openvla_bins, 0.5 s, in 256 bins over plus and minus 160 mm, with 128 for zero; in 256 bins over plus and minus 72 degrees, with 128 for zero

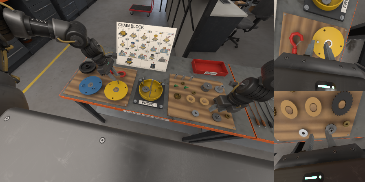R 435 103 534, 0 52 85, 100 7 -4, 39. L -139 -92 625, 40 55 74, -22 83 -51, 32. Base. Camera 590, 0 -52 -86

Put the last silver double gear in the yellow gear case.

159 149 134 128 123 120 90 128 128 128 128 128 128 73 128 128 128
